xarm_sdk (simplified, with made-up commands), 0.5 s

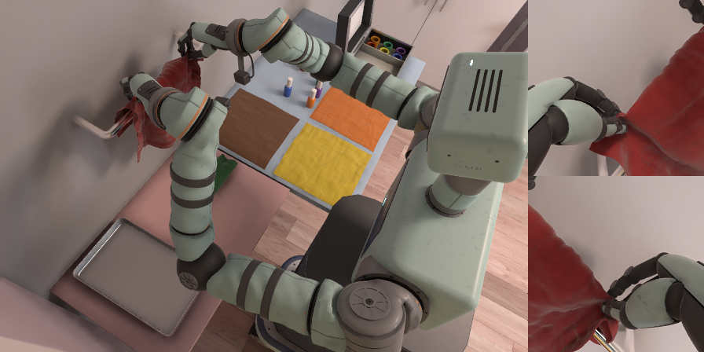R 584 -48 444, 45 3 -89, 89 7 45, 0, tips 16 44 102, 19 55 104, 4 38 104. L 585 107 446, 44 -10 -89, -87 19 -45, 0, tips 15 -50 101, 18 -61 105, 3 -57 104. Base. Camera 219 419 969, 16 -49 -86, -87 -48 11
right.set_servo_cartesian([583.5, -48.0, 444.3, 153.1, 0.2, 94.6])
right.set_gripper_position(0)
right.move_thumb(16.0, 44.2, 101.8)
right.move_index(18.9, 54.5, 104.0)
right.move_middle(3.7, 38.0, 104.3)
left.set_servo_cartesian([584.6, 107.3, 445.8, -153.1, -0.3, -102.4])
left.set_gripper_position(0)
left.move_thumb(14.9, -49.8, 101.2)
left.move_index(17.9, -60.8, 104.8)
left.move_middle(3.4, -56.5, 104.0)
base.move(0.0, 0.0, 0.0)

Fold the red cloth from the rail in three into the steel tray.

right.set_servo_cartesian([528.7, -54.2, 429.2, 148.5, 0.6, 95.1])
right.move_thumb(15.9, 61.0, 91.8)
right.move_index(17.5, 42.3, 99.8)
right.move_middle(4.3, 30.8, 99.9)
left.set_servo_cartesian([527.6, 105.7, 429.2, -148.4, -0.7, -102.4])
left.move_thumb(16.7, -66.5, 91.4)
left.move_index(17.4, -48.9, 101.8)
left.move_middle(3.6, -52.4, 102.9)
